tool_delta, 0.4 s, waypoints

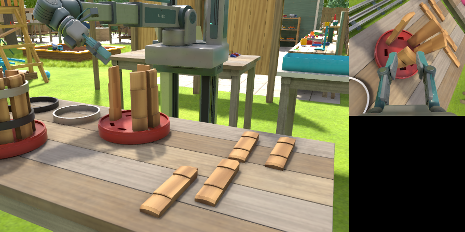R -220 137 1006, 77 63 -11, 25 -46 -85, 34. Base. Camera 372, 0 32 95, 100 0 0

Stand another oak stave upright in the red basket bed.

R509514510539471470500 B500500500
